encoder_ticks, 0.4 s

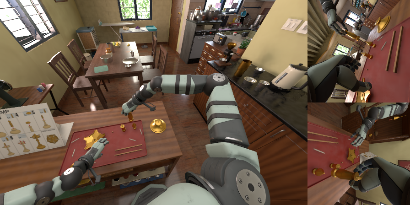R joints 109 42 71 103 36 -12 -128, 537 -85 1066, 46 3 -89, -13 99 -3, 21, tips 13 20 104, 20 53 105, 5 55 105, -8 36 47. L joints 100 51 35 130 -22 38 -111, 447 111 951, 40 -10 -91, -63 69 -36, 52, tips 13 -7 105, 18 -72 105, 3 -72 105, -10 -72 102. Torso joints 812. Base. Head -27 46. Camera 127 -37 1547, 62 -32 -72, -46 -89 0
3287,2531,2853,3220,2462,1909,591,21,13,20,104,20,53,105,5,55,105,-8,36,47,3184,2629,2443,3532,1803,2485,783,52,13,-7,105,18,-72,105,3,-72,105,-10,-72,102,812,0,0,2048,1736,2569

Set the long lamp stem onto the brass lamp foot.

3343,2765,2808,3366,2511,1964,568,6,12,32,101,20,48,103,5,48,103,-8,36,47,3181,2628,2443,3530,1800,2485,780,52,13,-7,105,18,-72,105,3,-72,105,-10,-73,102,814,0,0,2048,1736,2569
